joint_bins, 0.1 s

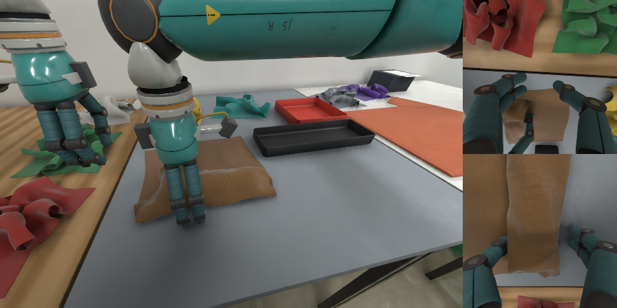R joints 74 25 -71 94 -111 89 79, 396 14 18, -1 0 -100, -100 -5 1, 92, tips 0 -55 146, 12 54 147, -12 54 147. L joints 88 54 -85 97 -90 74 61, 474 162 77, -1 0 -100, 100 0 -1, 42, tips 0 30 145, 12 -29 147, -12 -29 147. Torso joints 480. Base. Head -12 38. Camera 193 -18 247, 77 -17 -61, -21 -98 0

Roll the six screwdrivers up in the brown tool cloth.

128 128 128 127 128 128 127 189 128 128 128 128 128 128 128 128 128 128 128 128 128 128 128 128 85 128 128 128 128 128 128 128 128 128 128 128 128 128 128 128
